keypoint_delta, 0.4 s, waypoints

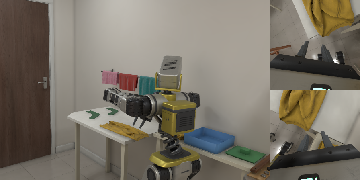R 139 504 1802, -18 89 41, 13 -40 91, 43. L 36 523 1675, -40 89 20, 92 39 9, 45. Base. Camera 649, 1 16 99, 100 -4 0

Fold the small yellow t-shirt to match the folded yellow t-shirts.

R513530486492496519462473519 L513524496480494509483471540 B500500500
